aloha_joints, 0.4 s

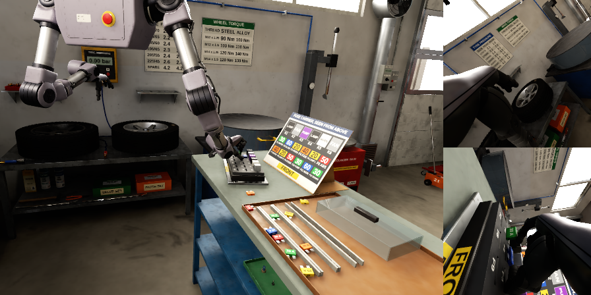R joints -24 24 68 -113 -30 107, 332 -488 69, 32 -69 -65, 93 12 34, 24, tips 15 19 109, 23 73 108, 5 43 72, -12 41 62, -27 39 56. L joints -25 5 135 0 -45 -2, 407 288 310, 47 8 -88, -88 10 -46, 96, tips 15 12 123, 26 -105 124, 5 -106 125, -16 -106 122, -40 -102 103. Torso joints 714. Base. Camera -1001 -590 508, 94 15 -29, 18 -98 5
[-0.437, 0.086, 2.357, -0.004, -0.785, -0.040, 1.00, 0.015, 0.012, 0.123, 0.026, -0.105, 0.124, 0.005, -0.106, 0.125, -0.016, -0.106, 0.122, -0.040, -0.102, 0.103, -0.425, 0.416, 1.188, -1.965, -0.518, 1.869, 0.25, 0.015, 0.019, 0.109, 0.023, 0.073, 0.108, 0.005, 0.043, 0.072, -0.012, 0.041, 0.062, -0.027, 0.039, 0.056, 0.714, 0.000, 0.000, 0.000]

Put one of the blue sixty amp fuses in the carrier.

[-0.437, 0.086, 2.357, -0.004, -0.785, -0.040, 1.00, 0.015, 0.012, 0.123, 0.026, -0.105, 0.124, 0.005, -0.106, 0.125, -0.016, -0.106, 0.122, -0.040, -0.102, 0.103, -0.469, 0.430, 1.269, -1.864, -0.515, 1.772, 0.25, 0.015, 0.019, 0.109, 0.024, 0.073, 0.110, 0.005, 0.044, 0.074, -0.012, 0.041, 0.065, -0.027, 0.038, 0.059, 0.714, 0.000, 0.000, 0.000]
